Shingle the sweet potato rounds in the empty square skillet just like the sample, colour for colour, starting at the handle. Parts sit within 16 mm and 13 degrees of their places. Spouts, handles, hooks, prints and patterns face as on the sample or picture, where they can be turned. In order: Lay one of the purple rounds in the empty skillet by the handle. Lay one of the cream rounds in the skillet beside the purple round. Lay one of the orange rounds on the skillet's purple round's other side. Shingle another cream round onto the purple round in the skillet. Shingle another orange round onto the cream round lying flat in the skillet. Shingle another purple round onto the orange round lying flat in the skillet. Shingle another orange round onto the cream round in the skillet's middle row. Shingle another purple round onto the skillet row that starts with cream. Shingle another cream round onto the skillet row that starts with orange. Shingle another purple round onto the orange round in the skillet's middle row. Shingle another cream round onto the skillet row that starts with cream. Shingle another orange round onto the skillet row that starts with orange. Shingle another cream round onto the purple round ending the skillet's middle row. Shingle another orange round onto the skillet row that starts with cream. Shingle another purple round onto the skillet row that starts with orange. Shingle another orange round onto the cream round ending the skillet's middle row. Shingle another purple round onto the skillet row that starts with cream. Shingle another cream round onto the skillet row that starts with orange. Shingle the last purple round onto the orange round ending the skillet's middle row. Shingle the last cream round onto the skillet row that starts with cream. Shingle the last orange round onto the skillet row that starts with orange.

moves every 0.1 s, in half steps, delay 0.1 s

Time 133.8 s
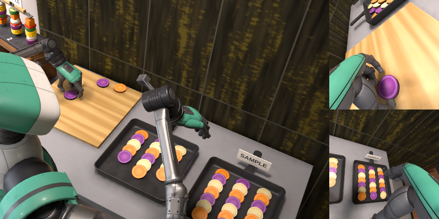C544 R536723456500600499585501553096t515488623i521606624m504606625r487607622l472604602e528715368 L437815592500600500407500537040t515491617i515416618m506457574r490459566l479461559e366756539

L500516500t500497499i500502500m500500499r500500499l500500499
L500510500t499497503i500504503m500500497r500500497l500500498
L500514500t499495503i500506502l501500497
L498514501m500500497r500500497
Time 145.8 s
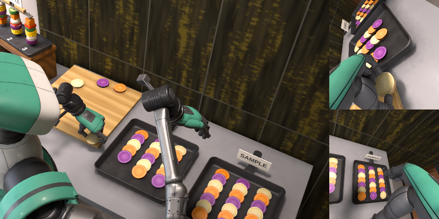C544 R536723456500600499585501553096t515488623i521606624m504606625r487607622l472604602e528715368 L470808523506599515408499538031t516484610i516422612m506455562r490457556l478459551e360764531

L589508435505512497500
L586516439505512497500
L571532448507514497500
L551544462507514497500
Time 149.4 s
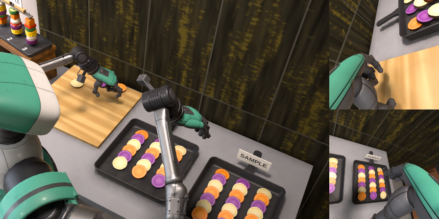C544 R536723456500600499585501553096t515488623i521606624m504606625r487607622l472604602e528715368 L475806586502600506400502499041t515491618i515415618m506457574r490460566l478461560e379766540

L475500605496478502500
L477506600494478501500
L481512589494480501500
L486520567496484502500
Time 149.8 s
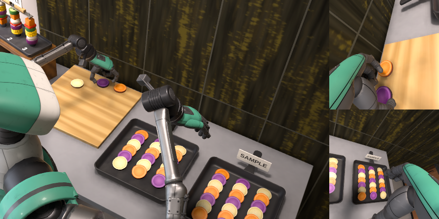C544 R536723456500600499585501553096t515488623i521606624m504606625r487607622l472604602e528715368 L469806607501600501401501483041t515491618i515415618m506457574r490460566l478461560e388763544

L491526542500488500500
L496518520
hold
L500498500501500502500
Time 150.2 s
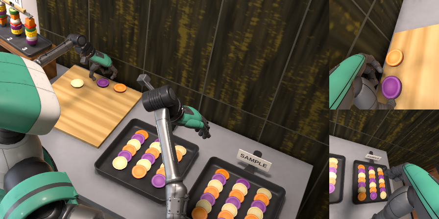C544 R536723456500600499585501553096t515488623i521606624m504606625r487607622l472604602e528715368 L468811615501600500403500477041t515491618i515415618m506457574r490460566l478461560e394763545

hold
hold
L502522499
L504540498t500498497i500503496
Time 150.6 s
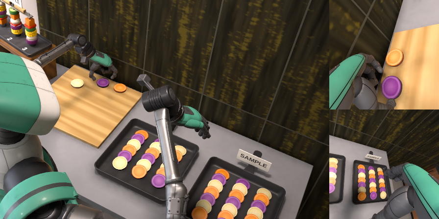C544 R536723456500600499585501553096t515488623i521606624m504606625r487607622l472604602e528715368 L468811615500600500403500477041t515491618i515415618m506457574r490460566l478461560e395762546

L502540499t501492489i501508489
L502528499t501491492i501507495
L500518500t500497499i500503500m500500499r500500499l501499499
L500512500t499499502i500502502m500500497r500500497l501499498
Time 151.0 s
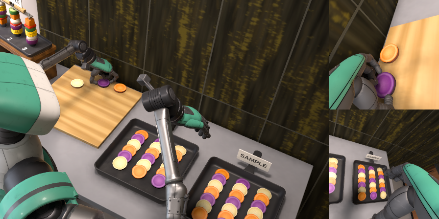C544 R536723456500600499585501553096t515488623i521606624m504606625r487607622l472604602e528715368 L468818615500600500403500477032t516485609i516420611m506457574r490460566l478461560e397764544

L500510500500500500500t499497502i500505499l501500497
L500508500t499495499m500500497r500500497l500500497
L500496500t500494499i501505498m500500497r500500497
L499480498t501493499i501505498m500500497r500500497l501499498
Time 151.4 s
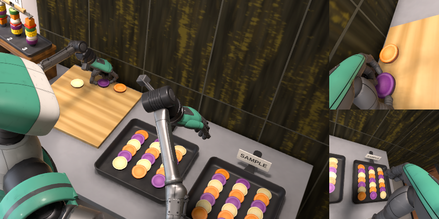C544 R536723455500600499585501553096t515488623i521606624m504606625r487607622l472604602e528715368 L468818615500600500403500477032t515486611i515422611m506456571r490460563l479461556e397765544

L501466488t501493499i501506498m500500497r500500497l501499498
L504462480m500500497r500499497l501499498
L504476485m500500497l500500498
L502490495m500500497r500499497l500500498
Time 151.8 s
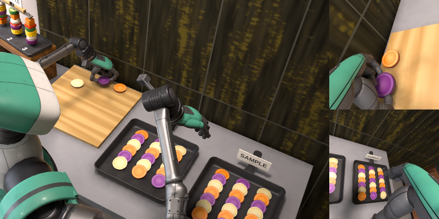C544 R536723456500600499585501553096t515488623i521606624m504606625r487607622l472604602e528715369 L469812613500600500403500477031t516485611i516422610m506456567r490460559l479460554e394764545

hold
Lm500499498r500499498l500499498
L501498497
L507490479
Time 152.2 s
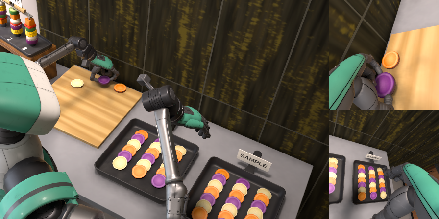C544 R536723456500600499585501553096t515488623i521606624m504606625r487607622l472604602e528715368 L469812612500600500403500477031t516485611i516422610m506456564r490459557l478459551e393764544

L514482455500502500500m500499499r500499499
L521482432502506499500
L527486414504510500500
L530492401504512500500
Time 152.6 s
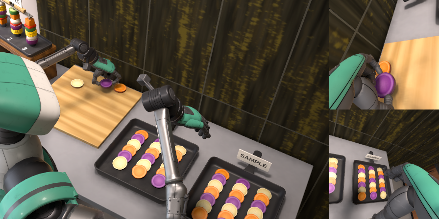C544 R536723456500600499585501553096t515488623i521606624m504606625r487607622l472604602e528715368 L473809601500600501402501480031t516485611i516422610m506455563r490458556l478459551e388765543

L530498397504514500500
L531502394504514498500
L533502393504514498500
L533500393504514500500
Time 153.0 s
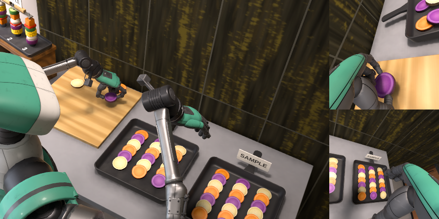C544 R536723456500600499585501553096t515488623i521606624m504606625r487607622l472604602e528715368 L480808579501600505401502489031t516485611i516422610m506455563r490458556l478459551e381768540

L532500396506514499500
L532500396505516497500
L532500396504516498500
L531500394504514500500
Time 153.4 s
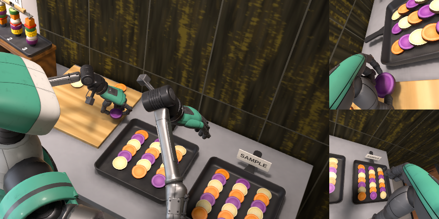C544 R536723456500600499585501553096t515488623i521606624m504606625r487607622l472604602e528715369 L487808557503599510400503501031t516485611i516422610m506455563r490458556l478459551e380771537

L532500396506514499500
L532500396505514497500
L532500396504514498500
L530500397504514500500
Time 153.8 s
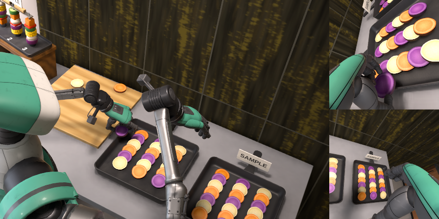C544 R536723456500600499585501553096t515488623i521606624m504606625r487607622l472604602e528715369 L494808534505599514401503511031t516485611i516422610m506455563r490458556l478459551e385776534

L532500396506514499500
L532500396505514497500e548534466
L532500396505516497500
L531508399506516499500
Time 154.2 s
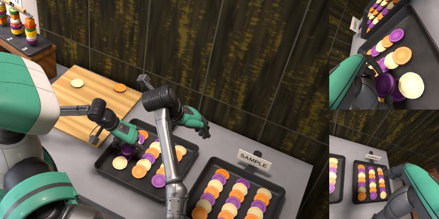C544 R536723456500600499585501553096t515488623i521606624m504606625r487607622l472604602e528715369 L501808511507598517402503522031t516485611i516422610m506455563r490458556l478459551e394783528

L531518403506514499500
L525532422504514498500
L517544443504514498500
L509544467504512498500
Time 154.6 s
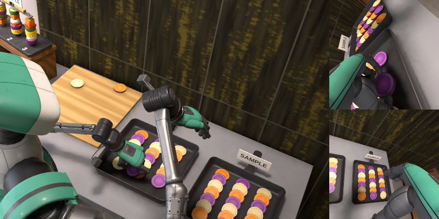C544 R536723456500600499585501553096t515488623i521606624m504606625r487607622l472604602e528715368 L507813492510597521406503533031t516485611i516422610m506455563r490458556l478459551e404788521

L503534488504508498500t501495499i500504499
L501520497t500498500i500501500
L500510500t500501501i500500501
L497504499t499501502i500499503
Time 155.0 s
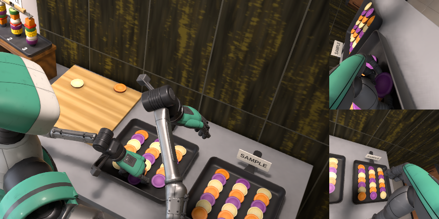C544 R536723456500600499585501553096t515488623i521606624m504606625r487607622l472604602e528715368 L508819489512597522407503537032t516485610i515422610m506455563r490458556l478459551e404789519

L497498499t499502504i500499504
L497490499t499502505i500498505
L499488498t499503506i500497505
L499492498t501501503i500498504m500500501r500500501
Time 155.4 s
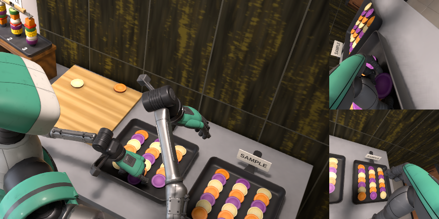C544 R536723456500600499585501553096t515488623i521606624m504606625r487607622l472604602e528715368 L508818489511597522407502537036t514488615i515419616m506455563r490458556l478459551e404789519

Lt501502501i500498502m500501505r500502503l501502502
L500498500t501502500i500498501m500500506r500502506l500502505
Lt500503500i500498500m500500506r500501504l500501504
Lm500500505r500500503l500500503
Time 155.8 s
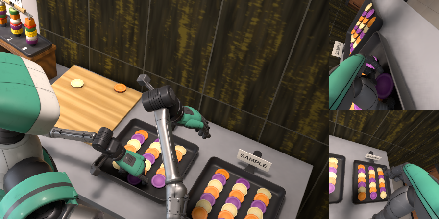C544 R536723456500600499585501553096t515488623i521606624m504606625r487607622l472604602e528715368 L508818489511597522407502537040t516490618i515416619m506455568r490460560l478461554e404789519

Lm500501504r500500502
L498492501i500499500m500501504l500500502
L498478501r500500502
L493462512r500500502l500500502
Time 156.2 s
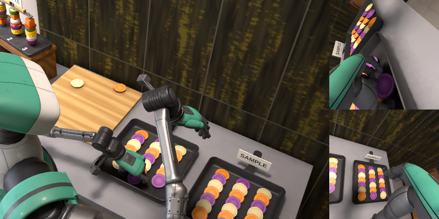C544 R536723456500600499585501553096t515488623i521606624m504606625r487607622l472604602e528715368 L508817489511597522407502537041t515492618i515415619m506456574r490460563l478461557e404789519

L484452532498498501500r500500502
L471454554496496502500r500500502l501500502
L457466576495494503500
L450480590495494503500
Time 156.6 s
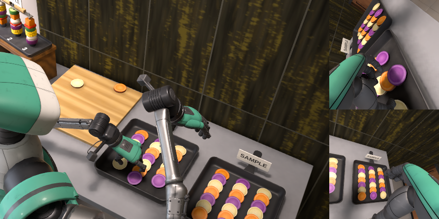C544 R536723456500600499585501553096t515488623i521606624m504606625r487607622l472604602e528715368 L503807498511597521406503535041t515492618i515415619m506456574r490460565l479461559e402786523

L448492596495494503500
L447498597495494503500
L447500597495494503500
L448500596495494503500e434450525
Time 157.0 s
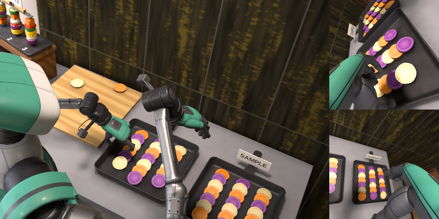C544 R536723456500600499585501553096t515488623i521606624m504606625r487607622l472604602e527715368 L491806518508598517405503531041t515492618i515415619m506456574r490460566l479461559e386777533

L448500596495494503500e440450518
L448500596495494503500e443448516
L448498596495494503500e451448513
L448500596495496503500e460456508
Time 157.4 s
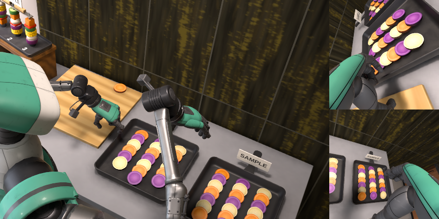C544 R536723456500600499585501553096t515488623i521606624m504606625r487607622l472604602e528715368 L480806539506599513404503526041t515492618i515415619m506456574r490460566l479461559e372766537

L448498596495496503500e466464503
L448500596495494504500e475476499
L447498597495494504500
L447500597495494503500
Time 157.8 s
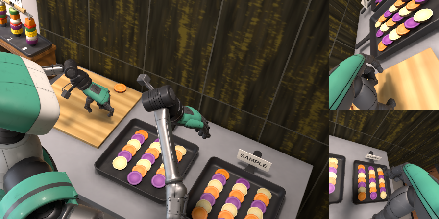C544 R536723456500600499585501553096t515488623i521606624m504606625r487607622l472604602e527715368 L469806560504599509403502523041t515492618i515415619m506456574r490460566l479461559e365758538

L449500598496494502500
L448500596496494502500
L448498596495494503500
L448498596495494504500
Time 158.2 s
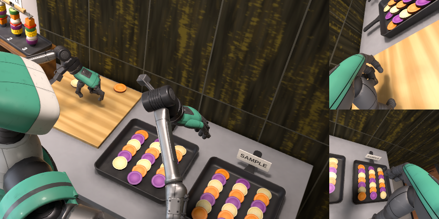C544 R536723456500600499585501553096t515488623i521606624m504606625r487607622l472604602e527715368 L457806581503600506402502518041t515492618i515415619m506456574r490460566l479461559e364757538

L449498598497494504500
L450502595496494502500
L452508590495494503500
L460516575
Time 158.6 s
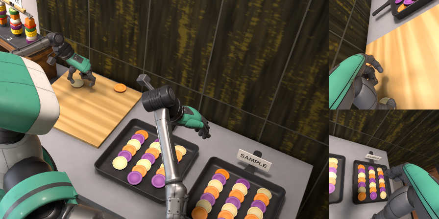C544 R536723456500600499585501553096t515488623i521606624m504606625r487607622l472604602e527715368 L446806602502600502401501514041t515492618i515415619m506456574r490460566l479461559e369755542

L473524551499496503500
L484524527499496503500
L494512512
hold
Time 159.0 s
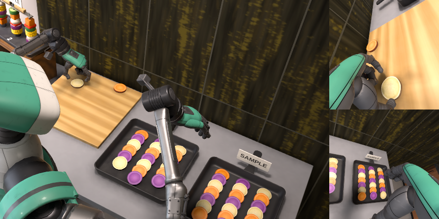C544 R536723456500600499585501553096t515488623i521606624m504606625r487607622l472604602e527715368 L441811611500600500401500511041t515492618i515415619m506456574r490460566l479461559e377756545

hold
L499520498
L502540499t500498497i500502496
L502540499t501492489i501508489
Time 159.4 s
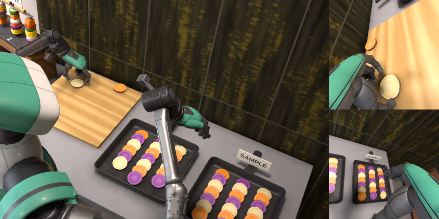C544 R536723456500600499585501553096t515488623i521606624m504606625r487607622l472604602e527715368 L441814611500600500401500511041t515491618i515415619m506456574r490460566l479461559e378756545

L500526500t501491493i501507495
L499516498t500497499i500503500m500500499r500500499l500500499
L500510500t499496502i500504502m500500497r500500497l500500497
L500512500t499494501i500506500
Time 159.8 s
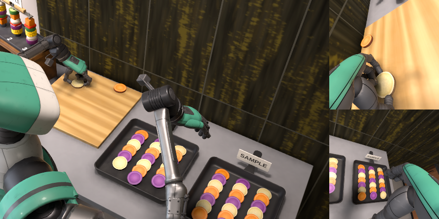C544 R536723456500600499585501553096t515488623i521606624m504606625r487607622l472604602e527715368 L441818611500600500401500511033t516486611i516421612m506456574r490460565l479461559e380759544

L500510500m500500497r500500497
L500496500t501493499i501506498m500500497r500500497l501499498
L501480497m500500497l501499498
L505468491m500500497r499500497l500499498
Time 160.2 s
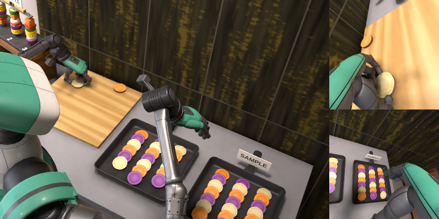C544 R536723456500600499585501553096t515488623i521606624m504606625r487607622l472604602e527715368 L441818611500600500401500511031t515485611i516422612m506456570r491460561l479460556e380759544

L509464482
L508476485m500500497r500499497l500500498
hold
L500500500m500500497r500499498l500499498
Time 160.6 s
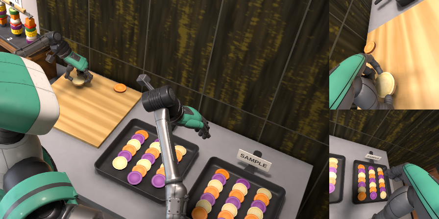C544 R536723455500600499585501553096t515488623i521606624m504606625r487607622l472604602e527715368 L443812608500600501401500511031t516485611i516422611m506456566r490459558l479459553e376757544

hold
L501498497
L511488481t500494498m500499498r500499499l500500499e484492499
L524480462e473488495
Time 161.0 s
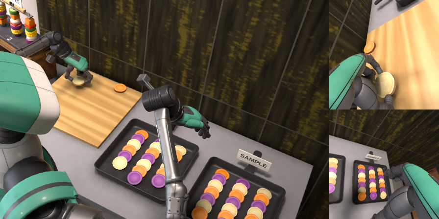C544 R536723456500600499585501553096t515488623i521606624m504606625r487607622l472604602e527715368 L443812608500600500401500511031t516485611i516422611m506456564r490459557l478458552e376757544

L538482440502500499500e466492490
L550486423503500496500
L555494411503500496500
L557496411503500496500
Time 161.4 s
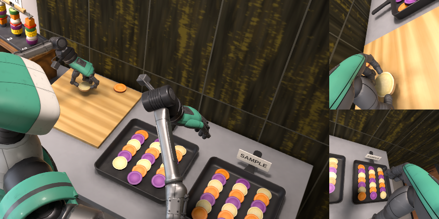C544 R536723456500600499585501553096t515488623i521606624m504606625r487607622l472604602e527715368 L452808594501600502401501511031t516484610i516422611m506455562r490458556l478459551e369755542

L558500408503500496500
L560500407503500496500
L558500408503500496500
L558500408505500496500
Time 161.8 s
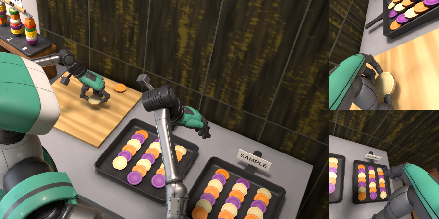C544 R536723456500600499585501553096t515488623i521606624m504606625r487607622l472604602e528715368 L465808574503600505401502511031t516484610i516422611m506455562r490458556l478459551e366757539

L558500408505500496500
L558500408502500495500
L559498410502500495500
L559498410505500496500
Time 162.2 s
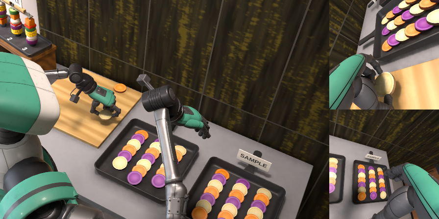C544 R536723456500600499585501553096t515488623i521606624m504606625r487607622l472604602e528715368 L478808554506600507401505511031t516484610i516422611m506455562r490458556l478459551e369760539

L559500410505500496500
L558500408505500496500
L558500408
L558498408503500496500t501495500i500506498r499499499
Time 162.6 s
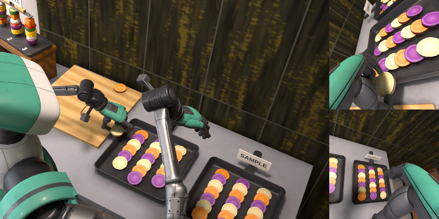C544 R536723456500600499585501553096t515488623i521606624m504606625r487607622l472604602e528715368 L491808535508599511401507512031t516484610i516422611m506455562r490458556l478459551e378770537

L560498407505500496500
L559500410505500496500
L559500410505502496500
L558500408505500496500
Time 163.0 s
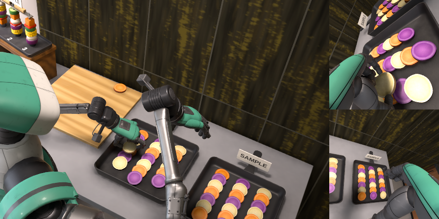C544 R536723456500600499585501553096t515488623i521606624m504606625r487607622l472604602e528715368 L504808515511599513401509512031t516485611i516423611m506455562r490457556l478458551e393781530

L558500408505500496500
L558500408505500496500
L559506410
L556516413503500496500
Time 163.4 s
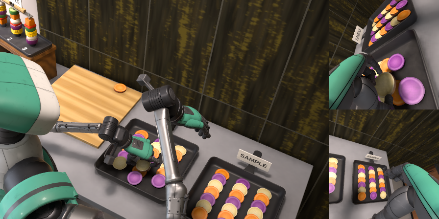C544 R536723456500600499585501553096t515488623i521606624m504606625r487607622l472604602e528715368 L517808495513598516401511512031t516485611i516423611m506455562r490457556l478458551e409788520

L544532430505500496500
L531542450505500496500
L517542472503500496500
L506534490503500496500t500495499i501504499
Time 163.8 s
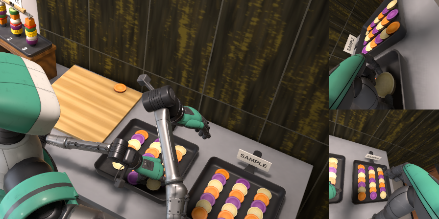C544 R536723456500600499585501553096t515488623i521606624m504606625r487607622l472604602e528715368 L526815481515597519402512513031t516485611i516423611m506455562r490457556l478458551e419791510

L501522497t500498500i500501500
Lt500501501i500500501
Lt500502503i500499503
L498498501t500502504i500499504
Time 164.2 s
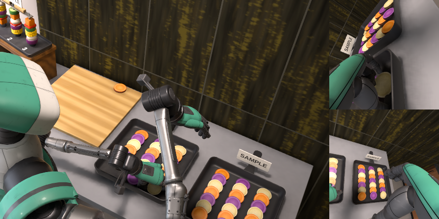C544 R536723456500600499585501553096t515488623i521606624m504606625r487607622l472604602e528715368 L526819480516597520402514513033t516486611i515421612m506455562r490457556l478458551e419792508

L497492499t500503506i500498505
L496490500t499504506i500498505
hold
Lt499503502
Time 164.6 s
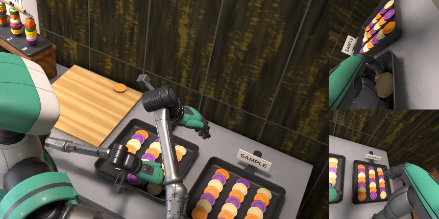C544 R536723456500600499585501553096t515488623i521606624m504606625r487607622l472604602e528715368 L526817480516597520402514513036t515488618i515418618m506455562r490457556l478458551e419792508

Lt499503501
hold
L501500502t500504500
L499488503
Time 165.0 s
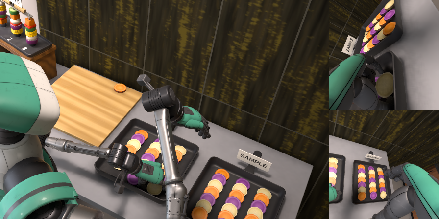C544 R536723456500600499585501553096t515488623i521606624m504606625r487607622l472604602e528715368 L526817480516597520402514513036t515488619i515418619m506455562r490457556l478458551e419792508

L496472506498500501500
L491458522498498501500t501501499i500499500m500501504r500501502l500501501
L485452543497496504500i500498500m500501506r500502506l501502505
L475460568495496504500t500501499i500497500m500500506r500501504l500501504
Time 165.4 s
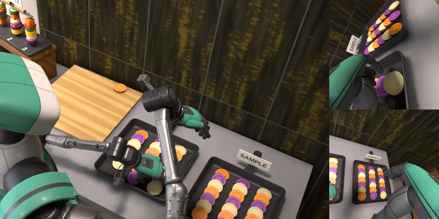C544 R536723456500600499585501553096t515488623i521606624m504606625r487607622l472604602e528715368 L524811483515597519402513512040t516491618i515418619m506456565r490458557l478459552e419791509

L467474589495496504500m500500506r501502504l501501503
L463486598495494504500m500500505r500501505l500500502
L464494600495494504500m500501505
L464498600495494507500l500500502
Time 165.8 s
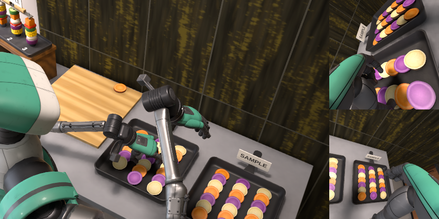C544 R536723456500600499585501553096t515488623i521606624m504606625r487607622l472604602e528715368 L517806502511598517401510507041t515492618i515415619m506456572r490460563l478460556e412788518

L462498600495494507500r500500502
L462498600495494504500l501500502
L463500602495494504500
L464500601496494506500
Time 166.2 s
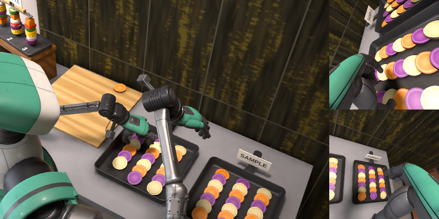C544 R536723456500600499585501553096t515488623i521606624m504606625r487607622l472604602e528715368 L509806524507599513400507503041t515492617i515415619m506457574r490460566l478460558e402784527

L464498600496494506500
L462500600495494504500l500501501
L462500600495494504500
L462498600495494504500
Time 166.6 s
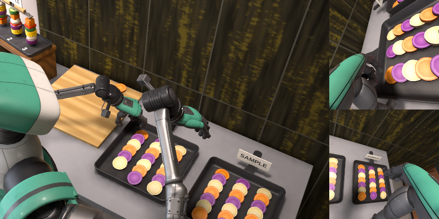C544 R536723456500600499585501553096t515488623i521606624m504606625r487607622l472604602e528715368 L500806546503599510400503498041t515492617i515415619m506457574r490460566l478461559e395778534

L464498601495494504500
L464498601496494506500
L464498600496494506500
L464498600495494504500
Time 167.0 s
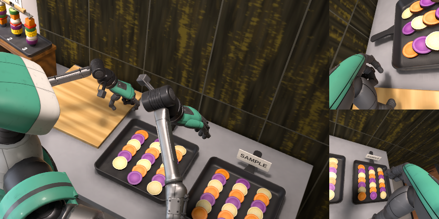C544 R536723456500600499585501553096t515488623i521606624m504606625r487607622l472604602e528715368 L492805568499600506400499494041t515492617i515415619m506457574r490460566l478461560e391772538

L462500600495494504500
L463500602495494504500
L464500600496494506500
L465502594496494506500
